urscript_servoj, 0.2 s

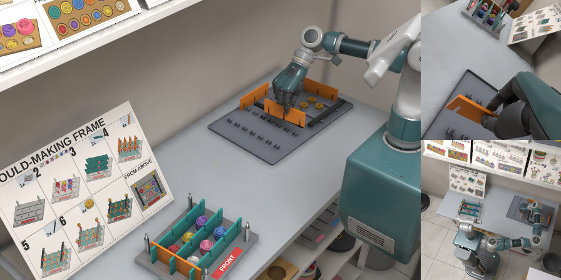R joints 79 69 -79 83 125 -79 -76, 509 -302 107, 0 6 -100, 5 100 6, 0, tips 15 38 125, 16 54 126, 6 45 65, -10 41 58, -22 41 52. Torso joints 669. Base. Camera -220 868 1034, 53 -59 -61, -75 -66 -1
servoj([1.3864, 1.1957, -1.3840, 1.4519, 2.1799, -1.3852, -1.3326])
rq_move(255)
set_thumb([0.015, 0.038, 0.125])
set_index([0.016, 0.054, 0.126])
set_middle([0.006, 0.045, 0.065])
set_ring([-0.010, 0.041, 0.058])
set_little([-0.022, 0.041, 0.052])
set_torso([0.669])
set_base([0.000, 0.000, 0.0000])

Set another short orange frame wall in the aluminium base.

servoj([1.4259, 1.1934, -1.3591, 1.5005, 2.1743, -1.4081, -1.2516])
set_thumb([0.016, 0.047, 0.122])
set_index([0.017, 0.046, 0.123])
set_middle([0.007, 0.045, 0.065])
set_ring([-0.010, 0.041, 0.057])
set_little([-0.021, 0.041, 0.052])
set_base([0.000, 0.000, 0.0002])
